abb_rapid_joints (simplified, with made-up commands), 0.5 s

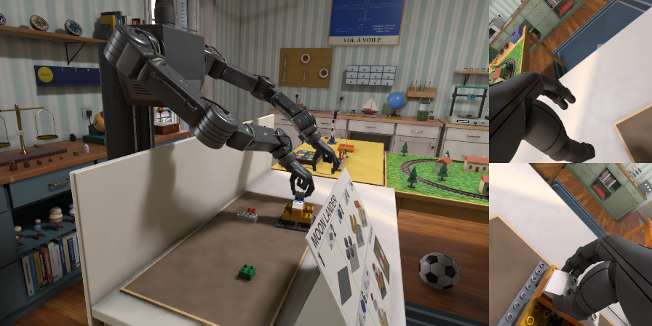R joints 53 2 -90 72 17 -70 84, 518 84 103, 0 0 -100, 100 0 0, 26, tips 12 19 105, 20 57 105, 6 58 105, -8 35 48, -18 34 43. L joints 62 50 -90 90 35 -48 67, 578 250 150, 0 0 -100, -100 -5 0, 56, tips 13 -5 104, 20 -73 105, 5 -73 105, -9 -33 56, -18 -32 50. Torso joints 842. Base. Camera 643 -920 481, -30 91 -27, 95 32 3
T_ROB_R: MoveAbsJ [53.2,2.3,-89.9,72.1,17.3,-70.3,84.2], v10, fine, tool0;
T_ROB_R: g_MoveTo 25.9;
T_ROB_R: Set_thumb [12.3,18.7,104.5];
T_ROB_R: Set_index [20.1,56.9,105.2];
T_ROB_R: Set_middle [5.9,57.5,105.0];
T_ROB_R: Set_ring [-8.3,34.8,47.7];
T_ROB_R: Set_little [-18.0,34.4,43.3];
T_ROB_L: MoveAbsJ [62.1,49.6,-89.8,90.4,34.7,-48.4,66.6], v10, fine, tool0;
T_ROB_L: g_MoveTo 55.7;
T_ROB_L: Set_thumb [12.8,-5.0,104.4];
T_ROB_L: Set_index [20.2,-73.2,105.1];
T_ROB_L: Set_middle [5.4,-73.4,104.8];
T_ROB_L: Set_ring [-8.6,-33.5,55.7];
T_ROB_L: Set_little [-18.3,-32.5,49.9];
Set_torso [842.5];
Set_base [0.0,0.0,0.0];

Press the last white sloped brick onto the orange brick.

T_ROB_R: MoveAbsJ [52.9,2.8,-90.0,71.7,17.0,-69.4,84.1], v10, fine, tool0;
T_ROB_R: g_MoveTo 10.9;
T_ROB_R: Set_thumb [15.3,45.6,95.1];
T_ROB_R: Set_index [18.0,41.5,100.2];
T_ROB_R: Set_middle [5.0,44.8,100.3];
T_ROB_R: Set_ring [-8.5,34.5,48.2];
T_ROB_R: Set_little [-17.4,34.5,43.6];
T_ROB_L: Set_thumb [12.9,-5.1,104.4];
T_ROB_L: Set_index [20.2,-73.4,105.1];
T_ROB_L: Set_middle [5.3,-73.6,104.8];
T_ROB_L: Set_ring [-8.7,-33.3,55.6];
T_ROB_L: Set_little [-18.1,-32.5,50.0];
Set_base [-0.1,0.0,0.0];
